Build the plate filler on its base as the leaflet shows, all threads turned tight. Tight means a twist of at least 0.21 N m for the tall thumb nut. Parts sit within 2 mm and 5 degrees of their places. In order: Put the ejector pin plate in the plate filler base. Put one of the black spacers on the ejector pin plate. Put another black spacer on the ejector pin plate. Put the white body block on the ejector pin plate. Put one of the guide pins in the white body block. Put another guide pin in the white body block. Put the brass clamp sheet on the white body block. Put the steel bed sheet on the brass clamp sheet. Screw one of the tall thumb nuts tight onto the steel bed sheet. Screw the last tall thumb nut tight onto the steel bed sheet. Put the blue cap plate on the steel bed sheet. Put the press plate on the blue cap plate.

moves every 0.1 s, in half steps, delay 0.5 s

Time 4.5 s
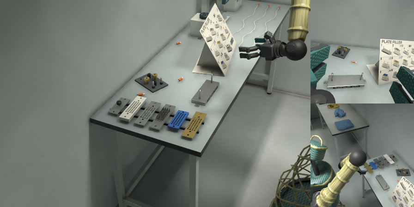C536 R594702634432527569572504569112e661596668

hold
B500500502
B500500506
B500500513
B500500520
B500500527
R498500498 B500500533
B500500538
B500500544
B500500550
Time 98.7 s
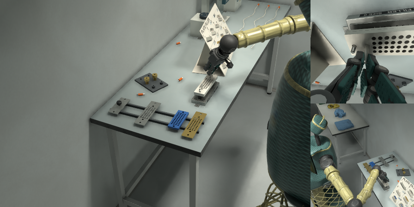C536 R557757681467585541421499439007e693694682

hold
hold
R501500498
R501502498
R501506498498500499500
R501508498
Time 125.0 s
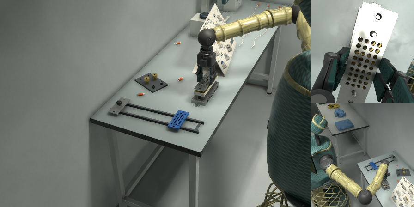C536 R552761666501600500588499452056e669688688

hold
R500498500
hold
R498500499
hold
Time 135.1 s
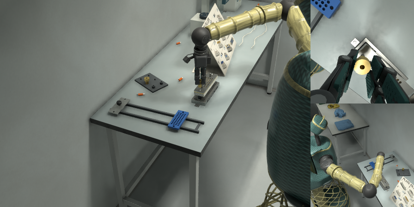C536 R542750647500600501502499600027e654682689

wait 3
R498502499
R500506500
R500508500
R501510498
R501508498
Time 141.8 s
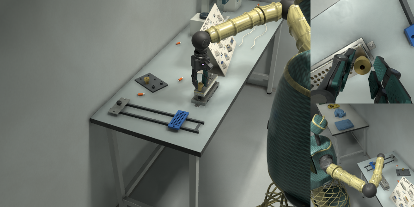C536 R542755648499600500406499465037e654681689

R498498499500400500500
R500498500500402500500e500506500
R500500500500402500500
R501500498500400500500
R500500497500400500500e502504501
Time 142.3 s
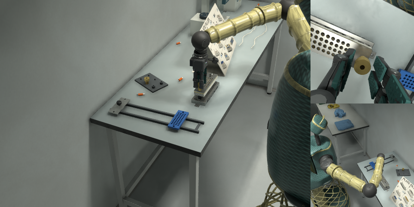C536 R542755648500600500473500404037e654681689

R500500497500402500500
R500500500500402500500
R498498499500400500500e502504501
R500498497500400500500
R500500500500400500500
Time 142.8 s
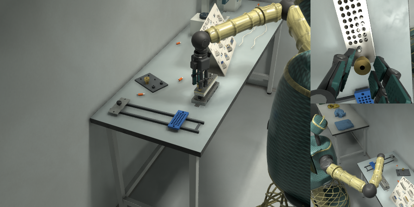C536 R542755648500600500562500421037e654681689

R500498500500402500500e500502500
R500498497500402500500
R500500497500400500500
R498500499500400500500e502504501
R500498500500402500500
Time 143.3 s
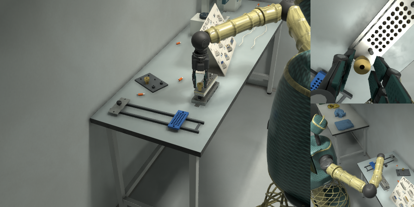C536 R542755648500600500600500503037e654683689

R500500500500410500500
R500500500500422500484
R500498497500474500500e500502500
R500498497500536500500
R500500500500576500500
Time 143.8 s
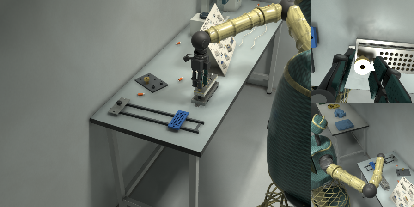C536 R542755648500600500557500582037e654683689

R500500500500592500500e500504500
R500500497500598500500
R501500498500600500500
R501500498500600500500e498498499
R501500498500600500500
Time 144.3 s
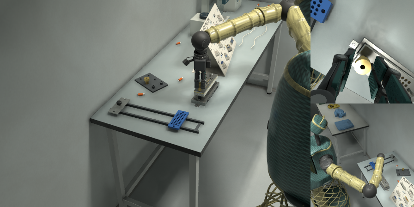C536 R542755648500600500523500597037e654683689

R501500498500600500500e500504500
R500500497500598500500
R500500497500598500500
R500500497500600500500e500500500
R501500498500600500500
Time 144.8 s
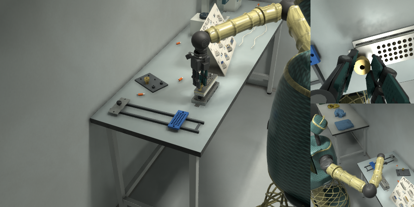C536 R542754648500600500591500542027e654682689

R501500498500600500500e500504500
R501500498501600498500
R500500500500598500500
R498500499500598500500e496500499
R501500498500600500500
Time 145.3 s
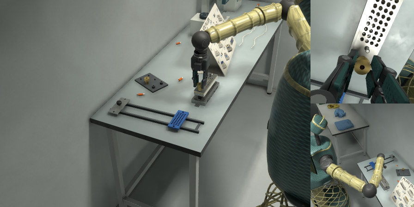C536 R542755648499600500587501451027e654682689

R500500500500600500500
R501500498500600500500e500500500
R500500500500600500500
R500500500500598500500
R500500500500598500500e500502500
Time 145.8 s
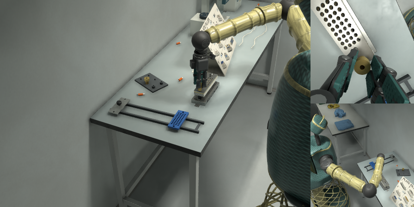C536 R542755648500600500513501401027e654682689

R500500500500600500500
R500500500500600500500
R500500500500600500500e500500500
R501500498500600500500
R501500498500592500500
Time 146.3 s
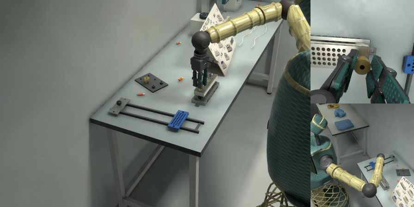C536 R542755648499600501428500431027e654681689

R501500498500582500500e500502500
R501500498500558500500
R501500498500526500500
R501500498500506500500
hold
